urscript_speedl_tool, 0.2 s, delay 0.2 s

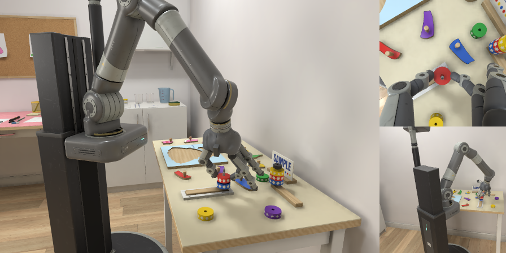R 108 331 756, 12 94 32, 93 0 -36, 37, tips 0 -32 176, 30 108 170, 0 28 178, -30 98 176. Base. Camera 396, 0 23 97, 100 1 0

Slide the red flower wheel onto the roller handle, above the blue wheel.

speedl(in_tool([0.000, 0.000, 0.000, 0.00, 0.00, 0.00]), a=5)
rq_move(178)
set_thumb([0.000, -0.038, 0.005])
set_index([0.000, 0.000, 0.000])
set_middle([0.000, 0.041, 0.006])
set_ring([0.000, 0.000, 0.000])
set_base([0.000, 0.000, 0.00])
